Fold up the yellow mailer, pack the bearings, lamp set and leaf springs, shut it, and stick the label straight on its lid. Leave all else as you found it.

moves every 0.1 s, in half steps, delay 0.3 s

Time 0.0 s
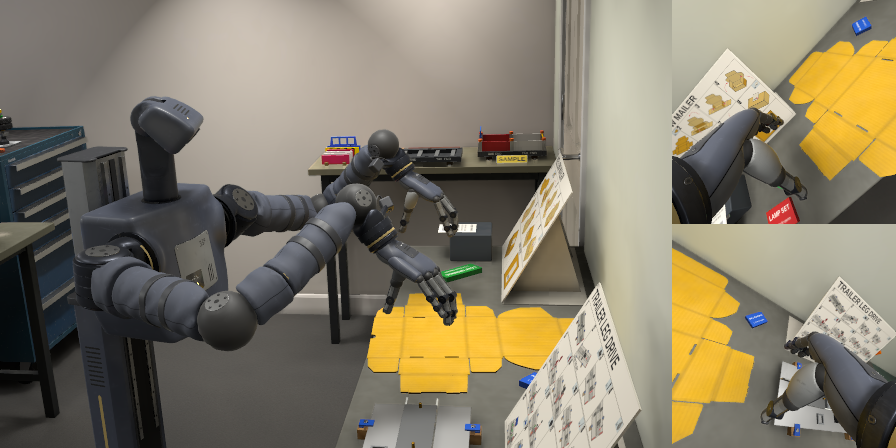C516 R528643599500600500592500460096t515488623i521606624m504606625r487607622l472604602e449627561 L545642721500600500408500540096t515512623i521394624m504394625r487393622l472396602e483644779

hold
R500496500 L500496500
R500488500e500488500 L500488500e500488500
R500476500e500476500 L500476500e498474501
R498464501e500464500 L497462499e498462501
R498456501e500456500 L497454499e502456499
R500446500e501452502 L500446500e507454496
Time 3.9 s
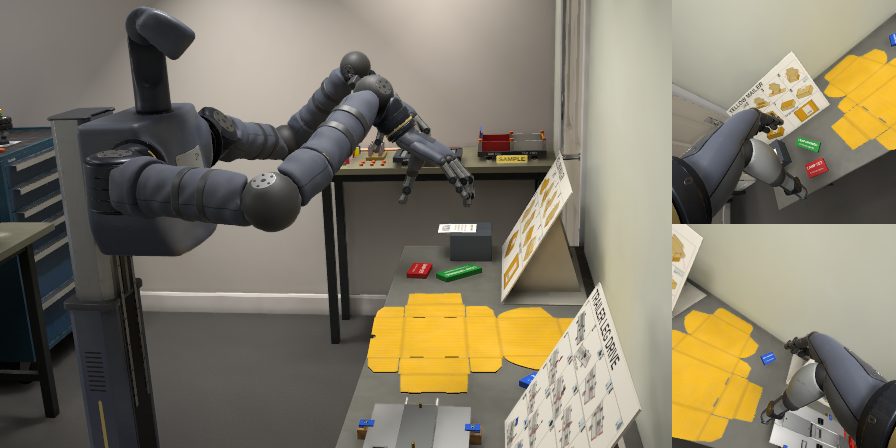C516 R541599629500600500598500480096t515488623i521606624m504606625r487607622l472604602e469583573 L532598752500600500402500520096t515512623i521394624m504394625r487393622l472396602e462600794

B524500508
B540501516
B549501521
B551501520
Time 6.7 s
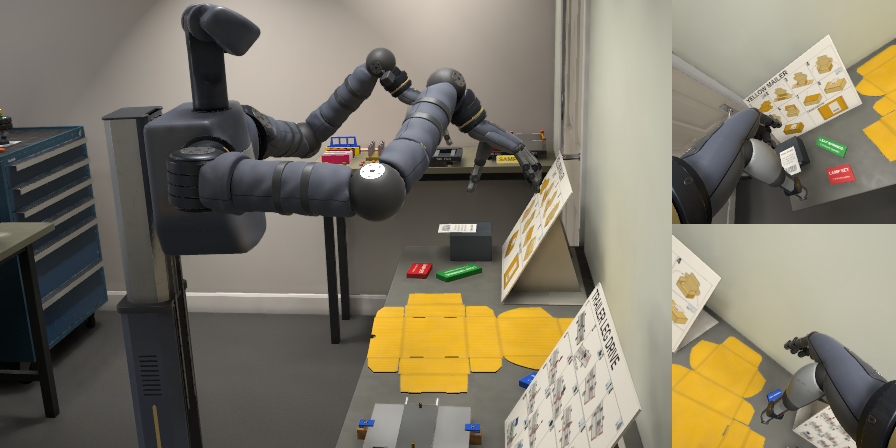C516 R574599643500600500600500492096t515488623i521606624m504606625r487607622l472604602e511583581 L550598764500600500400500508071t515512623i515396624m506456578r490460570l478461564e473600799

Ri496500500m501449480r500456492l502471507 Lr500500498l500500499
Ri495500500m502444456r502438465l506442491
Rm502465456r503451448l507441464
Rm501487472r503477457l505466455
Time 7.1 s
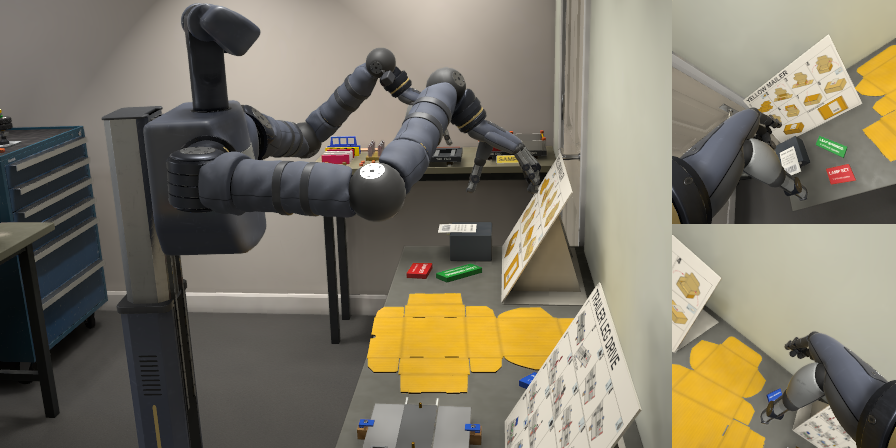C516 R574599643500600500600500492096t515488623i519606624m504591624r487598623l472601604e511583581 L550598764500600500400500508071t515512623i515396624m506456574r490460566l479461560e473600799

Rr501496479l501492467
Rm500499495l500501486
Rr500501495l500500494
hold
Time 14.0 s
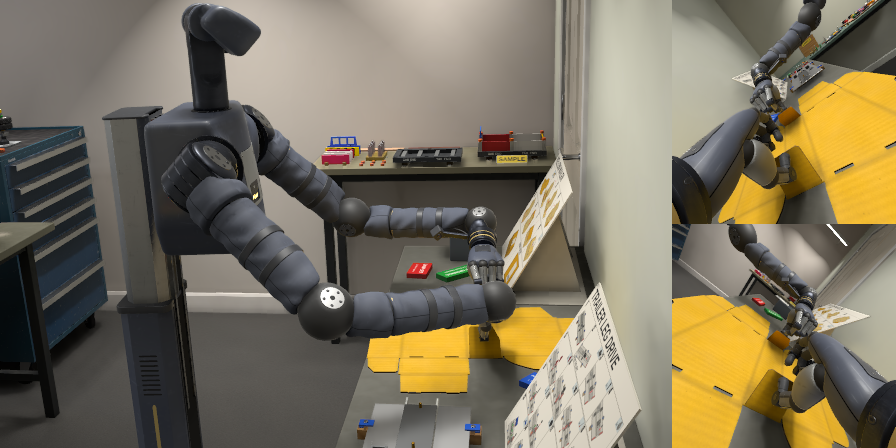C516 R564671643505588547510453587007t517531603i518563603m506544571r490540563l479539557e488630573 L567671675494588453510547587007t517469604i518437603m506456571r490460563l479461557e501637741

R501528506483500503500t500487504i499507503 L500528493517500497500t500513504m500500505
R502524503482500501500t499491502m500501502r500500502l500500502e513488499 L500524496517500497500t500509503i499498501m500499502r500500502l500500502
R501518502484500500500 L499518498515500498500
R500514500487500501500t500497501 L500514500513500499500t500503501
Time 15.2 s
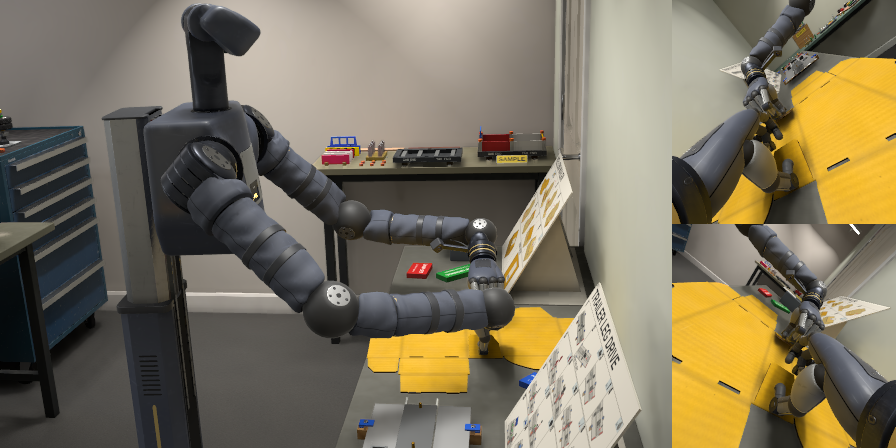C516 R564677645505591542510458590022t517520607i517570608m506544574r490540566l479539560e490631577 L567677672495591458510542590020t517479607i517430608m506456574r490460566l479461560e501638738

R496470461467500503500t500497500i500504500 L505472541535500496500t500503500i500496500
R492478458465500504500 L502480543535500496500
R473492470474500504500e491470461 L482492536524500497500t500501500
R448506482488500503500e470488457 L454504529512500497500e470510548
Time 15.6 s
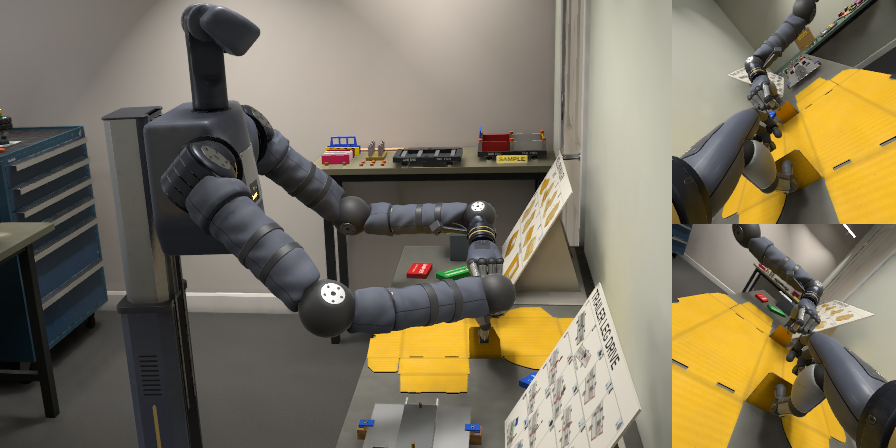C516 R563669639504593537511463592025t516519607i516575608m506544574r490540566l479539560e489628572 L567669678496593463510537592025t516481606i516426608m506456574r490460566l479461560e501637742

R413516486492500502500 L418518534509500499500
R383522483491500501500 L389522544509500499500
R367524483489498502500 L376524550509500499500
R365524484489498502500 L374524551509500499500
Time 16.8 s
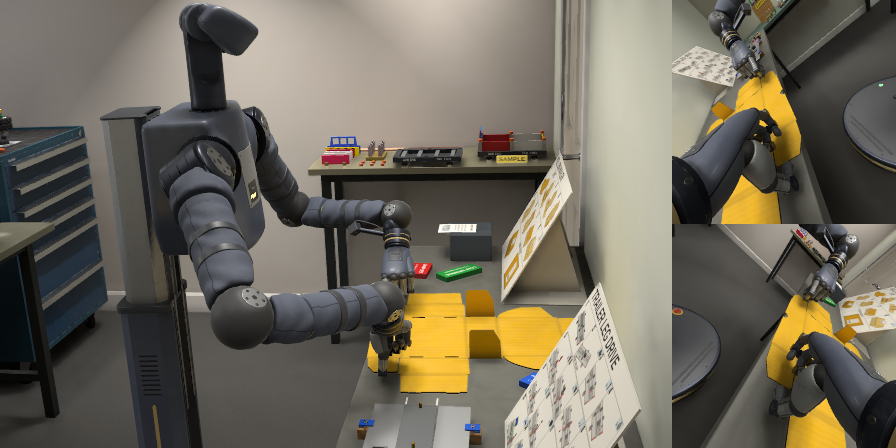C516 R513683626501599510512490599028t516518607i516577608m506544574r490540566l479539560e458619543 L522683702499599490511510599028t516483606i516423608m506456574r490460566l479461560e465640777

Rt499500500
L502502499
hold
Rt500499500
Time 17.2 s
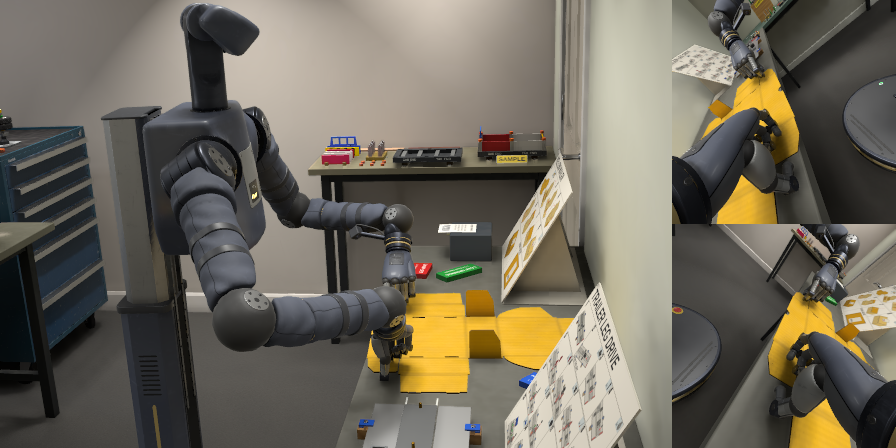C516 R513684626501599510512490599027t516518607i516577608m506544574r490540566l479539560e459620544 L522684702499599490511510599027t516482606i516423608m506456574r490460566l479461560e465640776

R501502506 L497502495
R500502516 L495500487
R500502521 L495500484
R499502519 L496502486
R500498512 L499498491
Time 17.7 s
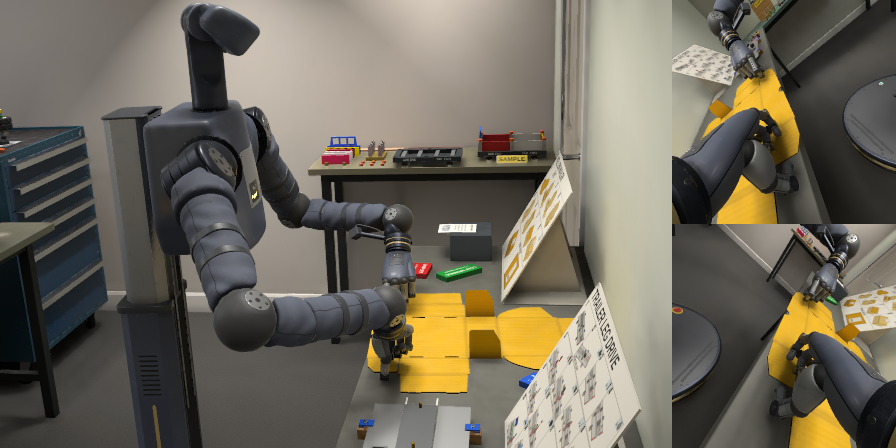C516 R513684627501600510512490599028t516517607i516577608m506544574r490540566l479539560e459620544 L522684701499599490511510599027t516482606i516423608m506456574r490460566l479461560e465641776

R500494507 L499492494
R501486506502498499500t501502499 L499486494
R501480506 L500482496
R501476509 L499478494
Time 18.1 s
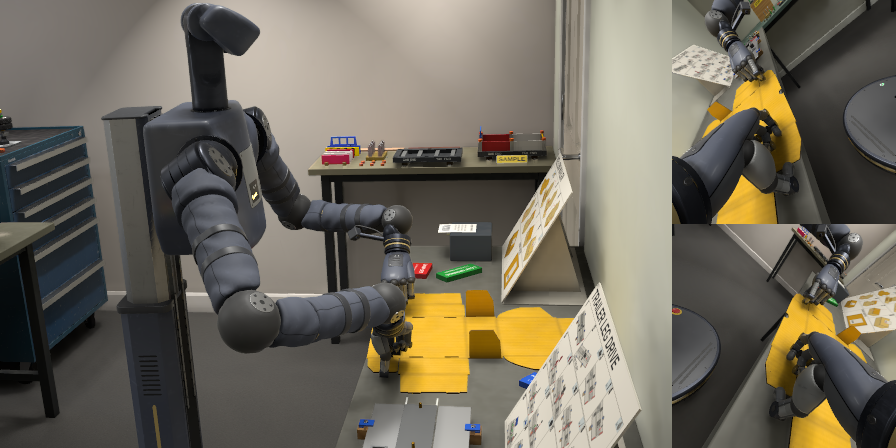C516 R513684630501600510512490599030t516516607i516577608m506544574r490540566l479539560e460621545 L521684699499600490511510599029t516484607i516423608m506456574r490460566l479461560e466641775

R502474511t500503498 L498474489t499498499
R502470515t499503498 L498470485
R502468520t499504498 L498468480t499497499
R503466528504500500500 L496468474497500502500t499496498
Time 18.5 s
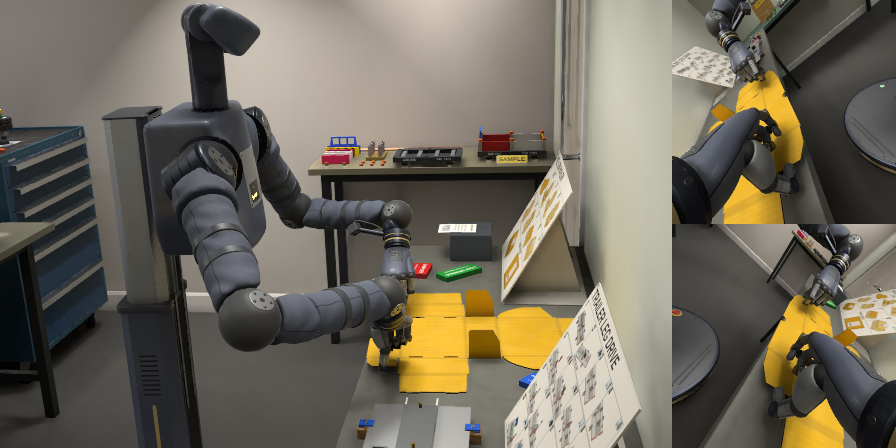C516 R513680630501600510511490599030t517515607i516577608m506544574r490540566l479539560e460620544 L521680699499600490511510599030t517485607i516423608m506456574r490460566l479461560e466641776

R506468534509500499500t499504498 L495472468492500502500
R504474539515500498500 L495476464483500503500t499496498
R505482541524500497500 L495482459474500504500
R505492541531498498500t500501500i500498499 L496492458468502505500t500498500i500502499
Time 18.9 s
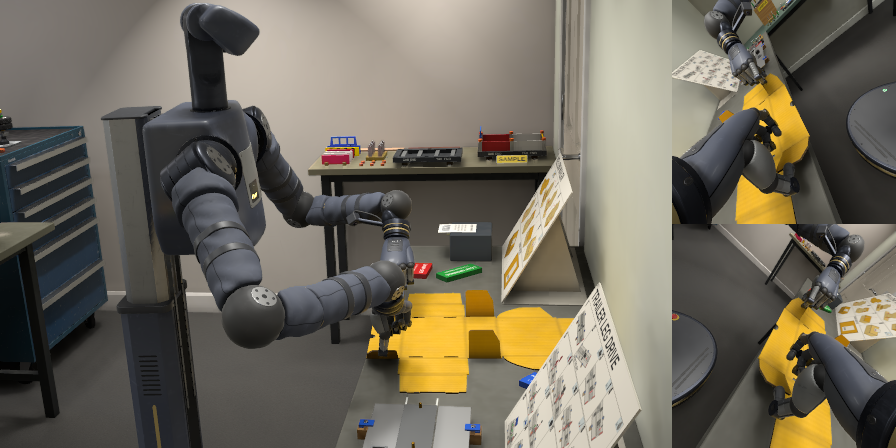C516 R514673633502599511511489599028t517517606i516577608m506544574r490540566l479539560e462619545 L521673695499599489511511599029t517484607i516423608m506456574r490460566l479461560e469640775

R507502540534498499500t500502501i500495499m500500498r500500498l500500498 L496502461466502506500t500497500i500505498m500500498r500500498l500500498
R505510536535500496500t501506500i501490497m500500497r500500497l500500497 L498512464466500506500t501493500i501510497m500500497r500500497l500500497
R505518532535500496500t502512498i503484494m500500497l501500497 L498520469466500506500t502488498i503516495m500500497l501500497
R506520526528500497500t502510498i502489496m500500497r500500497l501500497 L498522473473500505500t501492498i501510497m500500497r500500497l501499497
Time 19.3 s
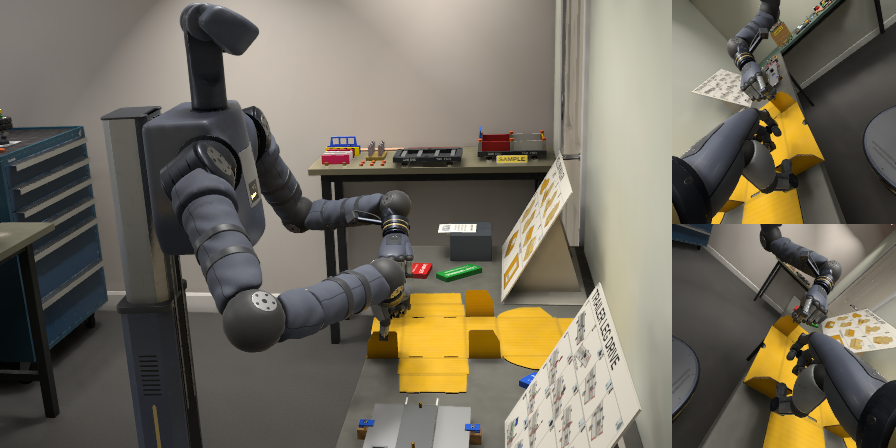C516 R515668642503596528510471595022t516522605i517576607m506544574r490540566l479539560e462621546 L520668687497596471511529595023t516478605i516424607m506456574r490460566l479461560e468643772

R505524520517502497500t501506499i500495500m500500497r500500497 L497524479483500503500t501494499i501505500m500500497r500500497
R501526518503502498500t500492503i498508505m500500502r500500502l500500502 L497526483496500500500t500508502i498492504m500500502r500500502l500500502
R501530513491500501500t499488503m500500502r500500502l500500502 L497530488508500498500t500510503m500500502r500501503l500500502
R501528509485500502500t499488504m500501503e525494504 L499528491515500498500t500511504
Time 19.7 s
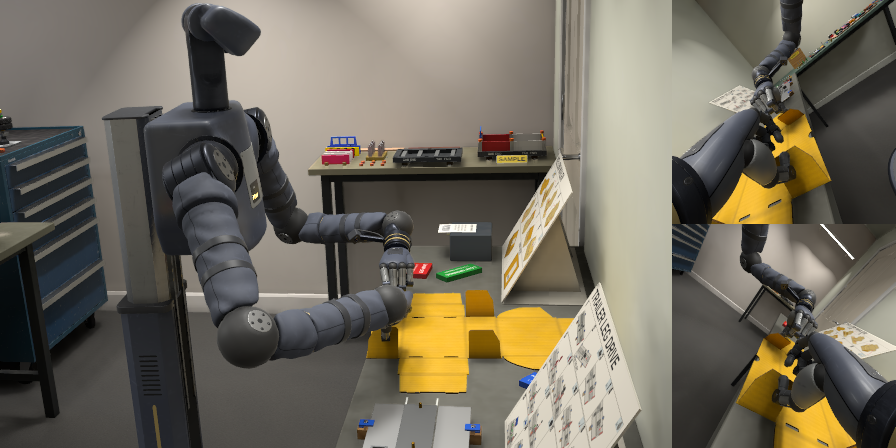C516 R516671649505588548509452587004t518533603i519561603m506544570r491540562l479539556e458629550 L519671680494588452510548587005t517468603i519439603m506456570r490460562l479460556e463648767

R503526505483500503500t500492502m500500503r499500502l500500502 L501526495518498499500t500507503m500500503r500500502l500500502
R501522502483500503500 L501522497517500497500t500505502i500500501
R500516500485500502500 L500516500514500496500
R500510500489500502500t500499500r500500501 L498510501511500498500t499501500l500501501
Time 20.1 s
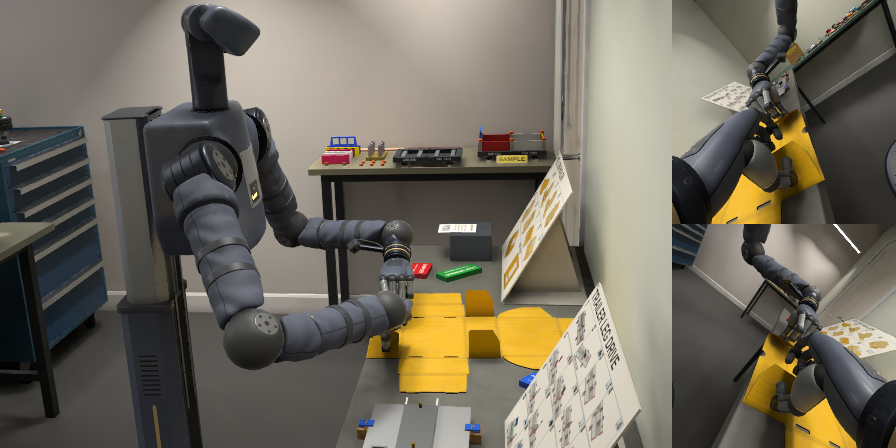C516 R516677651505590544510456589018t517524606i517569607m506544572r491540564l479539558e460631552 L519677678495590456510544589017t517476606i517431607m506456572r491460564l479460558e463650765

R500506500496500500500t499500500
R500498500504500500500t500501500 L501498502496500500500t500499500
R499486498515500498500t499502500 L501486502487500501500t500499500
R500472496521500497500t500501500i500501500 L500472504480500502500i500499500
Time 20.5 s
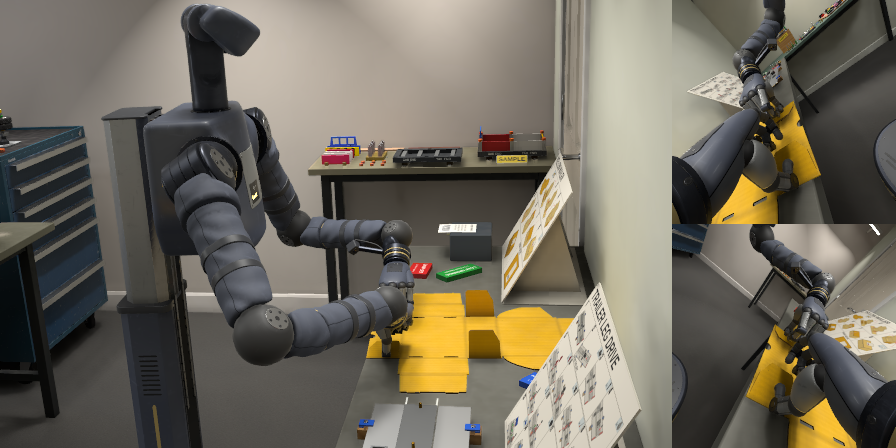C516 R516680651504594534511466593021t517521607i517570608m506543574r490540566l479539560e464630553 L519680678496594466510534593020t517479607i517431608m506457574r491460566l479461560e465649765

R498456489521500497500t500501500 L502456511477500504500t500500499
R496452481511500498500t500497500i500504500 L502454520489500502500t500504500i500496500
R495460473489500502500 L503462528511500498500t500503500
R497470463472500503500t499495500i499505500 L505470536528500497500t499504500i499494500
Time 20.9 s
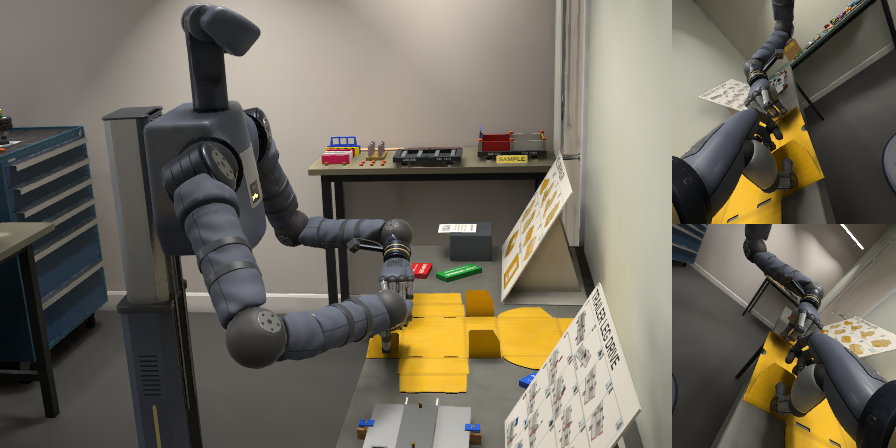C516 R516676651505590544510456589020t517522607i517570608m506543574r490540566l479539560e461631552 L519676678495590457510544589019t517478607i517430608m506457574r491460566l479461560e464649765

R495476456464500505500 L506476543537500497500
R501486455470500504500 L512484544532498495500
R512496458485500502500i500501500e506472487 L520496537518494499500
R527508447495502503500 L537508543510488501500
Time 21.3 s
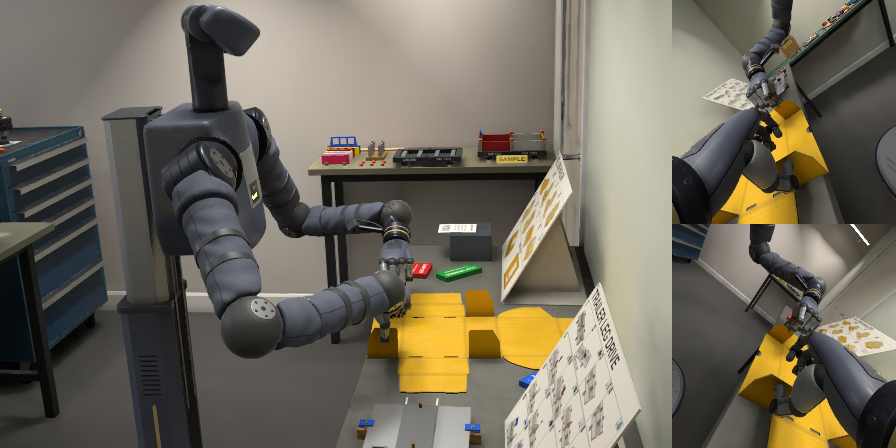C516 R515668644504594534510466593026t516518607i516575608m506543574r490540566l479539560e461624547 L520668685496594466510534593026t516482607i517425608m506457574r491460566l479461560e466645770

R543518426497508502500t500501500 L559516561509482499500
R554524410494514501500 L574522575509478499500
R557526404489522502500 L582526580509480499500
R559526403488528503500 L583528581509482499500
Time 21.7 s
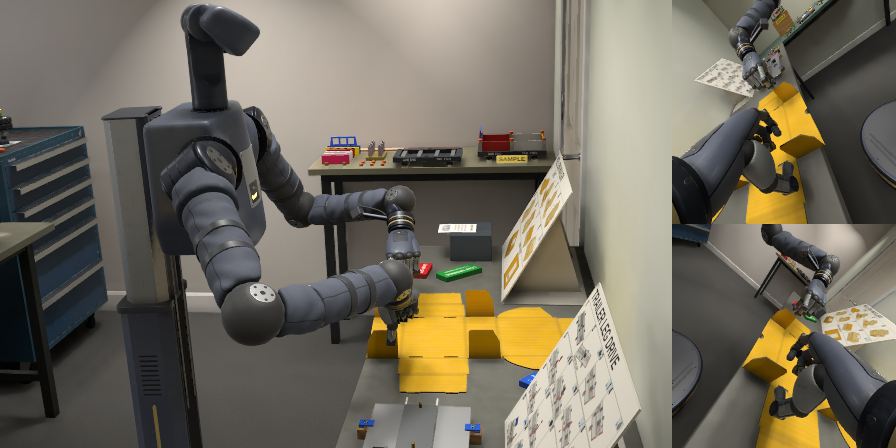C516 R519668632503597523512477596028t516517607i516576608m506543574r490540566l479539560e462617544 L526668696498598479504521598028t516483607i516423608m506457574r491460566l479461560e469640775

R558528401486530504500 L582528580509482499500
R546536424488522503500 L563536560507486500500
R523552464494510501500 L532550530
R505550493 L506550506502498499500
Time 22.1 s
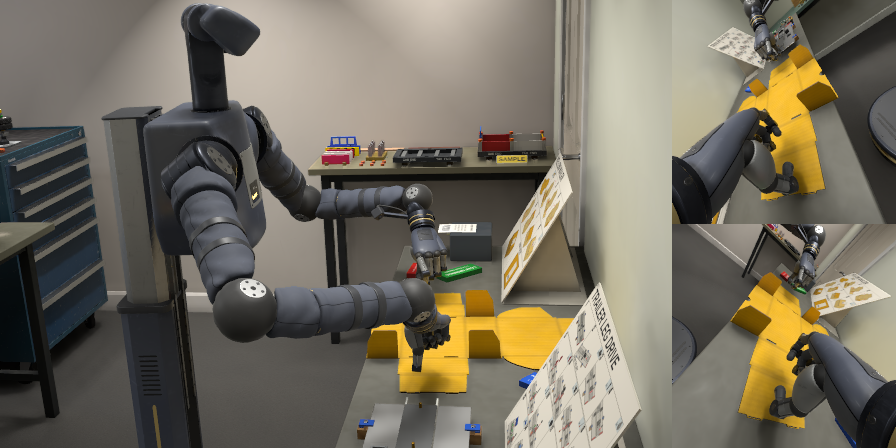C516 R532674612504599515529484594027t516518607i516576608m506543574r490540566l479539560e459615541 L543674713501599485490515598028t516483607i516423608m506457574r491460566l479461560e472637778

R498528501e503506505 L497530499
R498508501 L497510499
hold
Rt500499500
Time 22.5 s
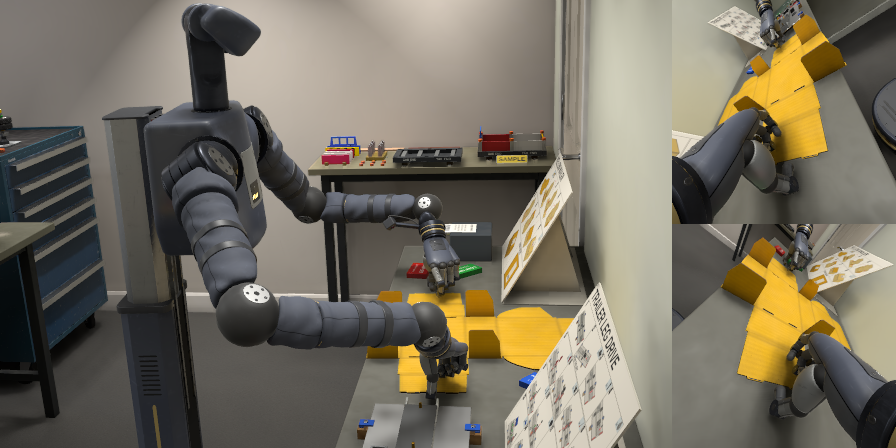C516 R536683604504599511536488592027t516518607i516576608m506543574r490540566l479539560e460617543 L549683719501599488485512598028t516483607i516423608m506457574r491460566l479461560e474637776

Lt501500500
Rt501499500
R500502504 L500502496
R500502512 L500502488
R500502516 L500502484t501500500
R501502513 L499502487
